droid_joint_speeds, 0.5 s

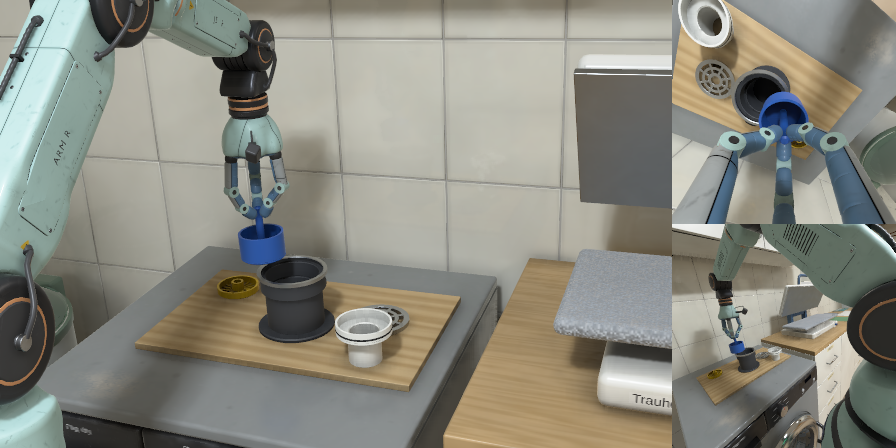R joints -2 35 75 0 65 -88, 584 20 213, -1 1 -100, 0 100 1, 6, tips 0 -11 146, 10 6 146, -10 5 146. Torso joints 313. Base. Camera -528 -621 681, 85 39 -37, 39 -92 -7

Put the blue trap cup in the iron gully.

[0.13, 0.06, -0.07, 0.01, 0.01, -0.13, 1.00, 0.000, 0.000, 0.000, 0.000, 0.000, 0.000, 0.000, 0.000, 0.000, 0.000, 0.000, 0.000, 0.000]
